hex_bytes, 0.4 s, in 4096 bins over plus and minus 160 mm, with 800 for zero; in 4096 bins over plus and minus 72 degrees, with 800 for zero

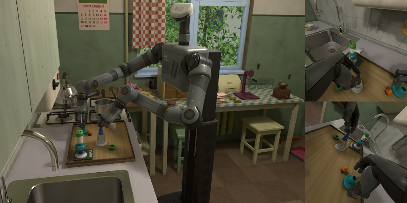R -388 650 1454, 1 100 -4, -1 -4 -100, 59, tips 17 9 124, 27 84 125, 6 85 125, -13 40 67. L -257 589 1310, -44 81 38, 39 -21 90, 0, tips 16 -37 123, 24 -58 125, 6 -44 64, -13 -42 56. Camera 726, 1 33 94, 100 -2 0

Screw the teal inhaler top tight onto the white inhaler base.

7DF82191B7F57F97FF6208008008008008008008008008008008008007757D38D07EE8037F4FFF800800800800800800800800800800800800
